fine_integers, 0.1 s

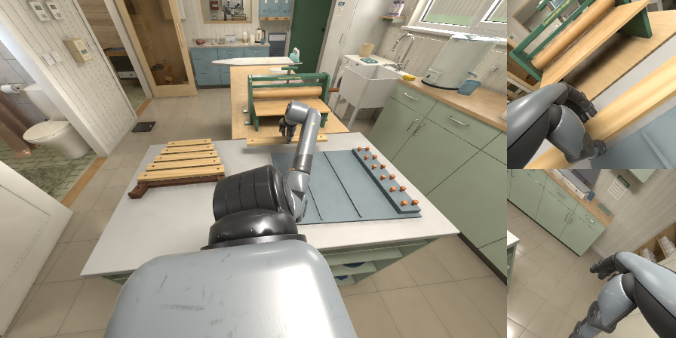R 586 -68 339, 0 0 -100, 100 0 0, 96, tips 17 -13 122, 29 106 123, 6 107 125, -18 107 121. L 313 766 105, 1 4 -100, -5 -100 -4, 40, tips 16 -18 124, 26 -74 124, 6 -75 124, -14 -42 57. Base. Head 83 45. Camera 60 81 587, 8 70 -70, 99 -12 0
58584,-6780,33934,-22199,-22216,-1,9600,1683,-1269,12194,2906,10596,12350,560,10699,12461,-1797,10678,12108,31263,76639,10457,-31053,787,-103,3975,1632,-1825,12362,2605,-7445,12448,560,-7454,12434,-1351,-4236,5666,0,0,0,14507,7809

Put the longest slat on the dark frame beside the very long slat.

58582,-6819,33934,-22204,-22216,3,9600,1682,-1267,12195,2905,10593,12350,560,10697,12462,-1797,10676,12109,27141,80454,10415,-30844,656,-113,2500,1790,-3572,12045,2509,-6499,12272,560,-6610,12226,-1334,-4200,5682,-1,5,0,14500,7809
